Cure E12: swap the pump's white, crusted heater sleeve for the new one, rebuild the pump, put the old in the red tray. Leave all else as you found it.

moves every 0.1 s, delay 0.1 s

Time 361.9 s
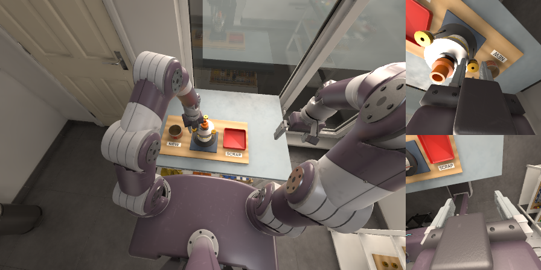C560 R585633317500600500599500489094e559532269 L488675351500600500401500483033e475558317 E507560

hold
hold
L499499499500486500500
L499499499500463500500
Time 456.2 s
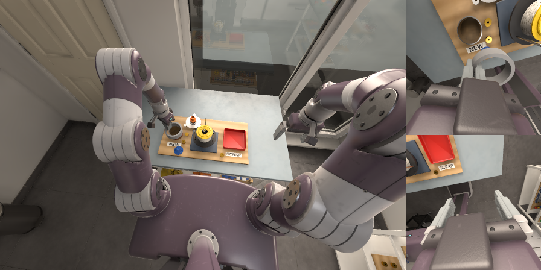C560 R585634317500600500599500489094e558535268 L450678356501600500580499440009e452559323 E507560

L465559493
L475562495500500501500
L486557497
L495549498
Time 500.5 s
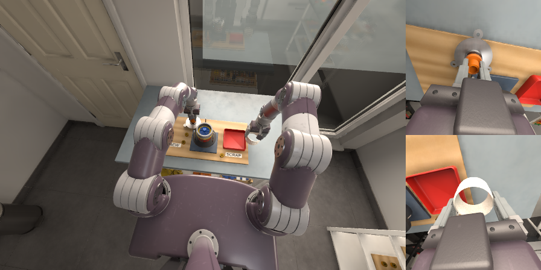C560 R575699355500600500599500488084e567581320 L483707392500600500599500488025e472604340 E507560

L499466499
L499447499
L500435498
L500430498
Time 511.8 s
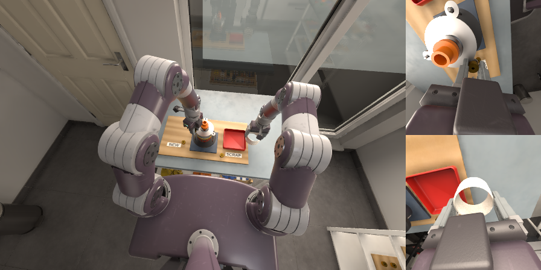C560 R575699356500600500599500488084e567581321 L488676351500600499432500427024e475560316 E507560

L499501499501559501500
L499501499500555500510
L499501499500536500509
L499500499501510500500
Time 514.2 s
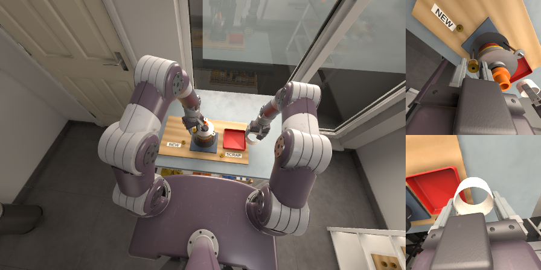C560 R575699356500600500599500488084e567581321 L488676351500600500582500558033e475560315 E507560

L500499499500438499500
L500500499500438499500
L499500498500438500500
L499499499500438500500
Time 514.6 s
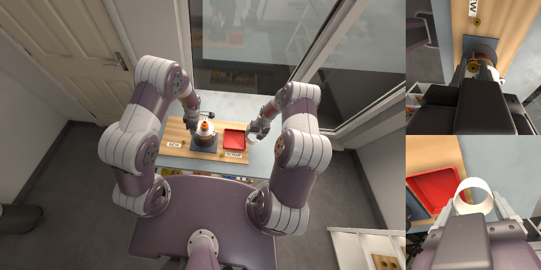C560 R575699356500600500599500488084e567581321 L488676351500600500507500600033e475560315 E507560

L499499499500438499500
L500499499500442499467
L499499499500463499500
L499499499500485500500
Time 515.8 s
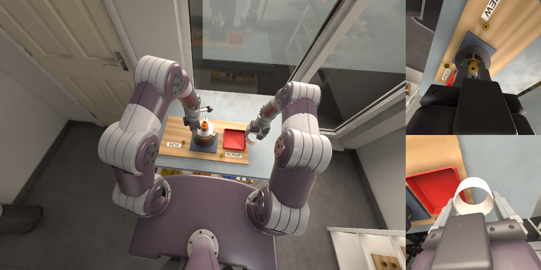C560 R575699355500600500599500488084e567581321 L488676351500600500485500599025e475560315 E507560

L499499499501562501500
L499499498501562501500
L499499498501562500500
L499499498501562500500
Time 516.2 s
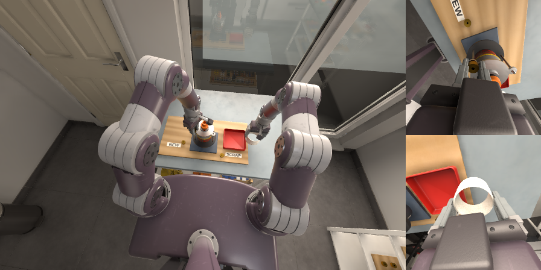C560 R575699355500600500599500488084e567581321 L488676351500600500567500574025e475560315 E507560

L499499498501562500500
L499499498501562500500
L499499498500561501500
L499499498500562501500
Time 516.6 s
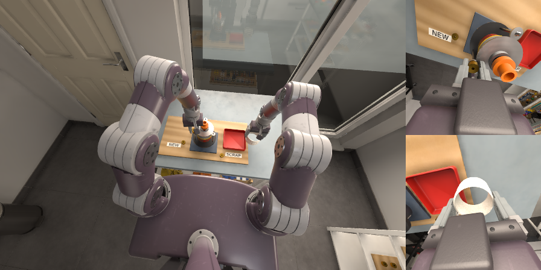C560 R575699355500600500599500488084e567581321 L488676351500600500600500495025e475560315 E507560

L499499498500562501500
L499499498501562501500
L498499498501562501500
L498499498501562501500
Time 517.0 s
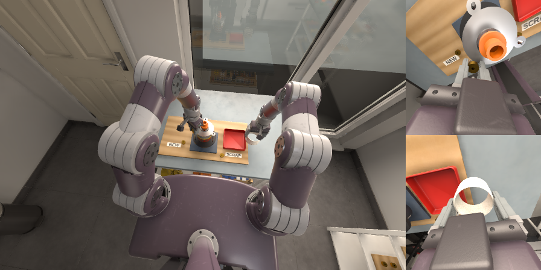C560 R575699355500600500599500488084e567581321 L488677351501600500560499420025e475560315 E507560

L498499498501562501500
L498499498501562501500
L498499499501562501500
L498499499502562501500
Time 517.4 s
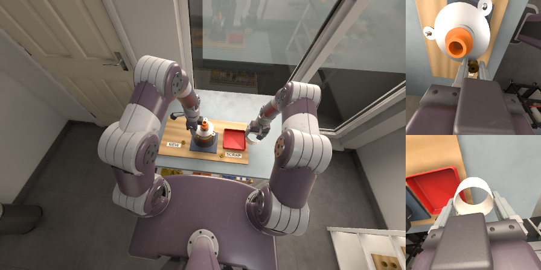C560 R575699355500600500599500488084e567581321 L488677351501600499475499403025e474560315 E507560

L498499499502562501500
L498499499501562500500
L499499499501562500500
L499499499501558500500
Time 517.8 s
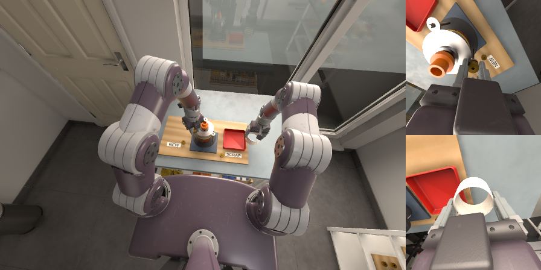C560 R575699355500600500599500488084e567581321 L488677351500600499409500458025e475560315 E507560

L499499499501537500500
L499499499501515500500
hold
hold
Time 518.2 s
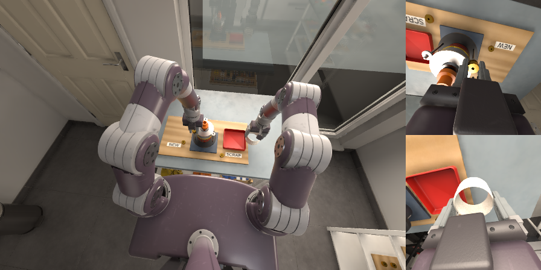C560 R575699355500600500599500488084e567581321 L488677351500600499401500512025e475560315 E507560

L499499499500499500510
L499499499500499500508
hold
hold
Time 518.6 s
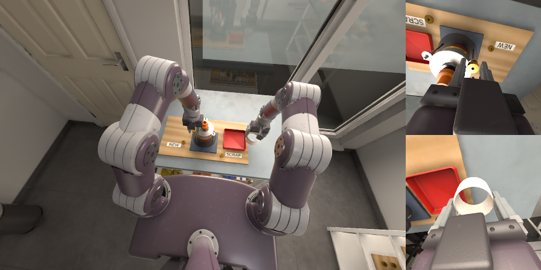C560 R575699355500600500599500488084e567581321 L488677351500600499401500512033e475560315 E507560

L499499499500496500500
L499499499500476500500
L500499499500453500500
L500499499500441499500
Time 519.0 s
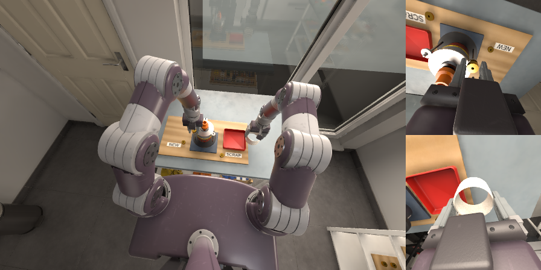C560 R575699356500600500599500488084e567581321 L488677351500600499400500498033e475560315 E507560

L499500499500438499500
L499500499500438500500
L499499499500438500500
L500499499500438499500
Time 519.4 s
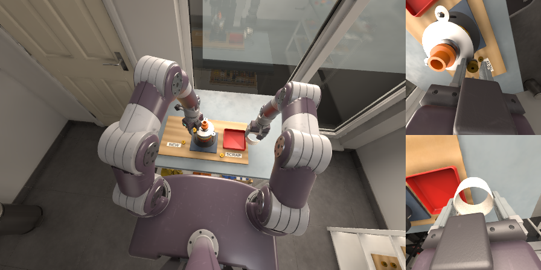C560 R575699356500600500599500488084e567581321 L488677351500600500436500423033e475560316 E507560

L499499499500438499500
L499499499499438500500
L499499499499438500500
L500499499500438499500
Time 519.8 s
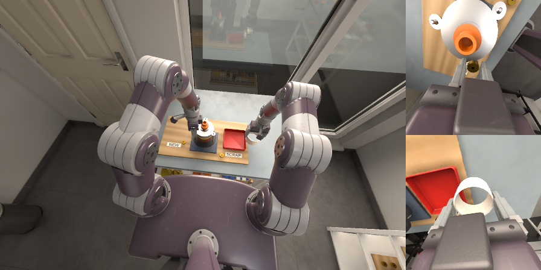C560 R575699356500600500599500488084e567581321 L488677351500600500519500402033e475560315 E507560

L500499499500438499500
L499499499500438499500
L499499499500439500500
L499499498500439500500
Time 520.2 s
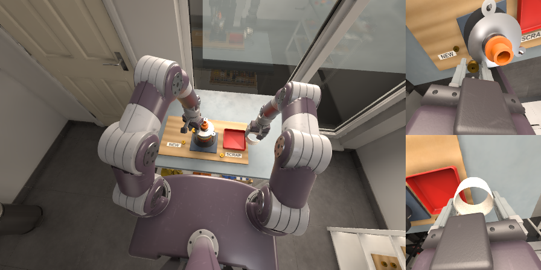C560 R575699356500600500599500488084e567581321 L488677351500600500588500453033e475560315 E507560

L500500499500438499500
L500500499500438499500
L499499499500438499500
L499499499500438499500
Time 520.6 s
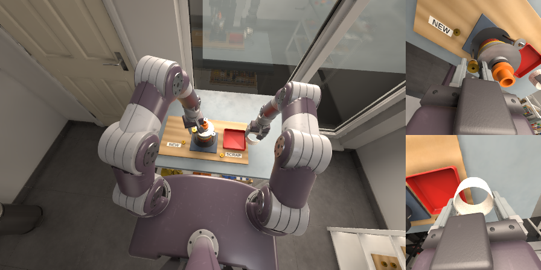C560 R575699356500600500599500488084e567581321 L488677351500600500592500538033e475560315 E507560

L499499499500438499500
L499499499500438499500
L499499499500438499500
L500499498500439499500
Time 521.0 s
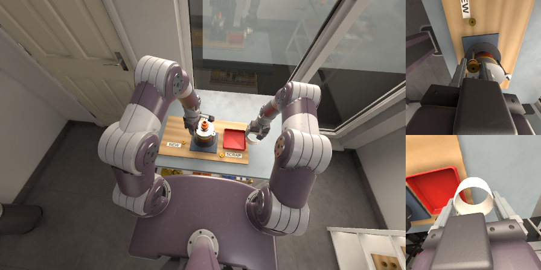C560 R575699356500600500599500488084e567581321 L488677351500600500528500596033e475560315 E507560

L500499498500439499500
L500499499500438500500
L499499499499442500467
L499499499500463500500
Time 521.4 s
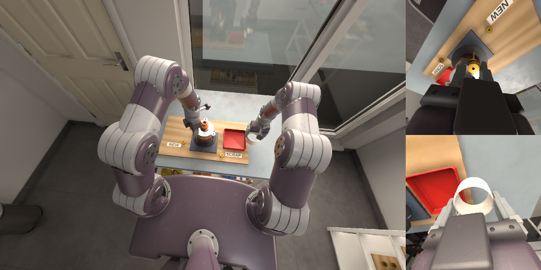C560 R575699356500600500599500488084e567581321 L488677351500600500444500583033e475560315 E507560

L499500499500485500500
hold
L499500499500504500500
L499500499500525500500
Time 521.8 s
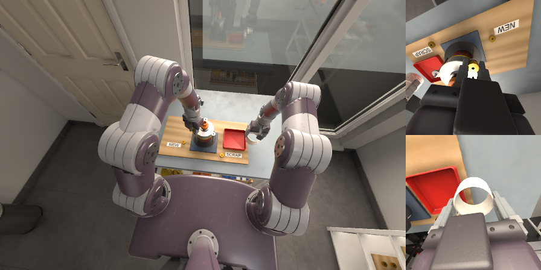C560 R575699356500600500599500488084e567581321 L488677351499600500420500559024e475560316 E507560

L499500499500548500500
L499500499501559500500
L499500499501561500500
L499500499501562501500
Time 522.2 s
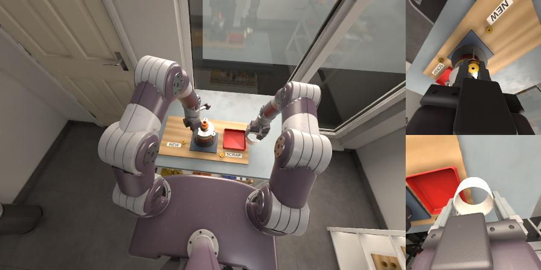C560 R575699356500600500599500488084e567581321 L488677351500600500463500593024e475560315 E507560

L499500499501562501500
L499500499501562501500
L499500499501562501500
L499500498501562501500
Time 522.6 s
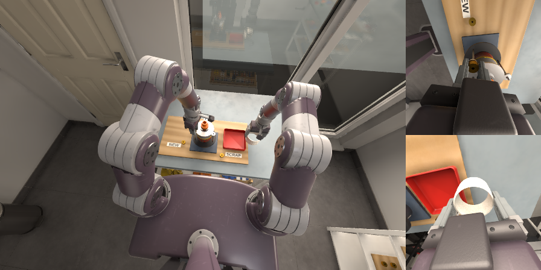C560 R575699355500600500599500488084e567581321 L488677351500600500548500587024e475560315 E507560

L499500498500562500500
L499500498500562500500
L499500498500562501500
L499500498501562501500
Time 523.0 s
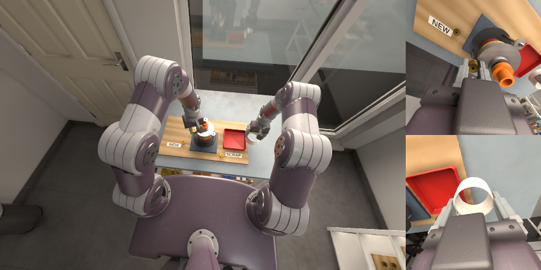C560 R575699355500600500599500488084e567581321 L488677351500600500599500517024e475560315 E507560

L499500498501562501500
L499500498500562501500
L499500498500562501500
L499500498500562501500
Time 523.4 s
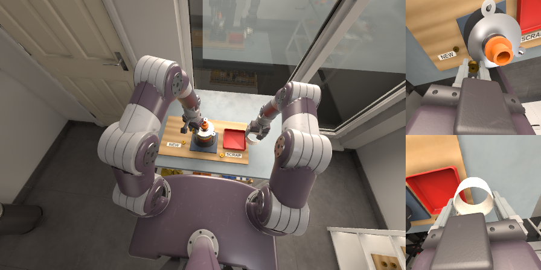C560 R575699355500600500599500488084e567581321 L488677351501600500576500435024e475560315 E507560

L499500498501562501500
L498500498501562501500
L498500499501562501500
L499500499501562501500
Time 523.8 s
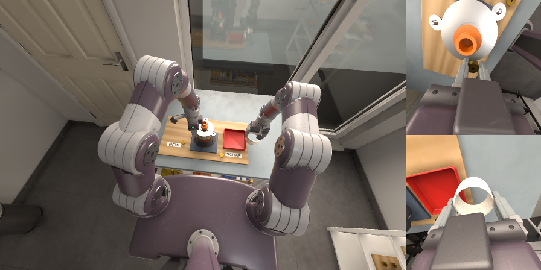C560 R575699355500600500599500488084e567581321 L488677351501600499497499400024e475560315 E507560

L499500499501562501500
L499500499501562501500
L499500499501562500500
L499500499501562500500
